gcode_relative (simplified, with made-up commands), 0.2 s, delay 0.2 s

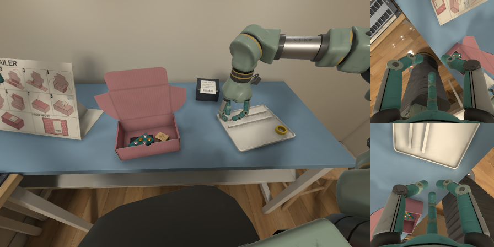R 454 -283 133, 0 0 -100, -98 21 0, 21, tips 0 -19 147, 16 9 147, -16 9 147. L 460 297 344, 17 0 -99, 92 -34 16, 44, tips 0 30 147, 25 -15 147, -26 -15 147. Base. Head -15 46. Camera 103 -21 513, 67 -18 -72, -26 -97 0

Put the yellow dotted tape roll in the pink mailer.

T1 G91 G1 X-1.9 Y-25.7 Z-0.5 A0.2 B0.0 C-1.2 S20.6
T2 G91 G1 X0.0 Y0.0 Z0.0 A0.0 B0.0 C0.0 S44.1
